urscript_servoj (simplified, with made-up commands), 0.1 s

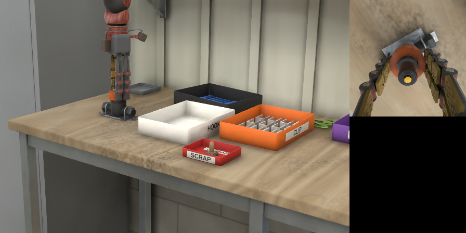R joints 13 48 2 79 0 52 -155, 727 -161 81, -1 0 -100, -62 -78 0, 56. Torso joints 252. Camera -793 -1046 505, 87 40 -28, 42 -91 1
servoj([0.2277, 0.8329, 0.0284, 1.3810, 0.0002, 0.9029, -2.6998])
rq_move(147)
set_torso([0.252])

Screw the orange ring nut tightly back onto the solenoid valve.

servoj([0.2282, 0.8348, 0.0316, 1.3770, 0.0028, 0.9029, -2.5012])
rq_move(166)
